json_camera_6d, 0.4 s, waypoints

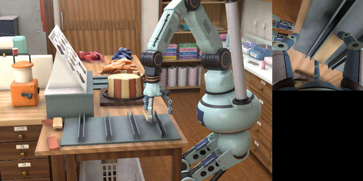R 89 102 1630, 9 95 31, -99 13 -10, 117, tips 0 -64 149, 60 31 147, -61 31 147. Base. Camera 633, 0 -95 -30
{"arm": {"position": [0.089, 0.102, 1.630], "rotation": [0.140, 0.294, -0.945, -0.986, 0.133, -0.104], "gripper": 0.117, "thumb": [0.000, -0.064, 0.149], "index": [0.060, 0.031, 0.147], "middle": [-0.061, 0.031, 0.147]}, "base": [0.000, 0.000, 0.000]}

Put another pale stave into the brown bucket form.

{"arm": {"position": [0.059, 0.065, 1.629], "rotation": [0.497, 0.197, -0.845, -0.860, 0.243, -0.450], "gripper": 0.103, "thumb": [0.000, -0.064, 0.149], "index": [0.047, 0.027, 0.149], "middle": [-0.047, 0.027, 0.149]}, "base": [0.000, 0.000, 0.000]}
